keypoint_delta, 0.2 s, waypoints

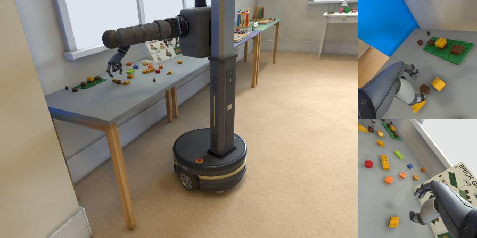R -77 363 2014, 0 100 0, -100 0 2, 46, tips 15 16 124, 23 77 126, 6 77 125, -10 40 66, -21 40 59. L -426 441 1588, -1 100 2, 76 -1 65, 46, tips 15 -16 125, 24 -77 126, 6 -77 125, -10 -40 66, -21 -39 60. Base. Camera 1266, -3 44 90, 100 6 0

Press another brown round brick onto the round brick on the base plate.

R500500500t500500500i500500500m500500500r500500500l500500500 L511512503500501491505500499t500500500i500500500m500500500r500500500l500500500 B500500500
